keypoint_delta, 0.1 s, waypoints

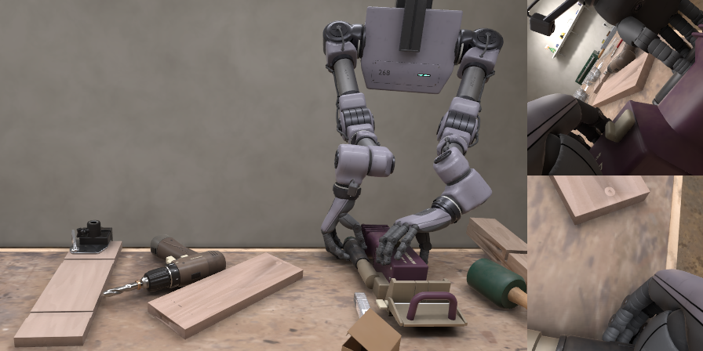R 237 482 1016, 55 81 -19, -78 58 23, 29, tips 1 20 123, 22 60 124, 5 68 126, -13 74 122, -34 77 109. L 326 453 912, -22 91 -36, 96 27 11, 74, tips 15 -7 124, 25 -97 125, 5 -95 125, -15 -99 122, -37 -91 108. Base. Camera 511, 2 28 96, 100 -6 0

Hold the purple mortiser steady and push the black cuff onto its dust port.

R501499496491506504513490497t523563464i498473485m500480492r501489497l500496500 L501502503483497499511503503t508436474i498531500m500519498r499508501l500500501 B500500500
